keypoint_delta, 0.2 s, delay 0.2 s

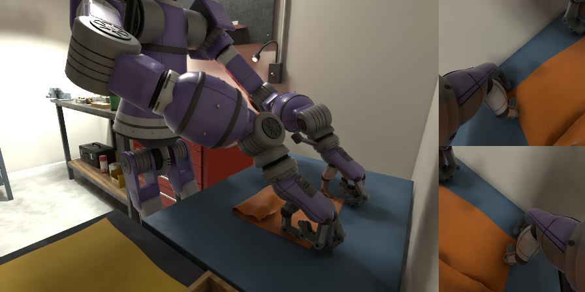R 169 297 370, 0 100 -1, 80 0 -60, 15, tips 17 26 106, 17 68 108, 7 44 74, -10 40 66. L 309 299 531, 0 100 0, -68 0 73, 15, tips 17 -26 107, 17 -69 108, 7 -44 75, -10 -41 66. Base. Camera 1156, 0 28 96, 100 -1 0

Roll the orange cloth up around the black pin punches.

R500503501506500496495500504t500505500i500495500m500500500r500500500 L501502500504500494495500504t500495500i500505500m500500500r500501500 B500500500
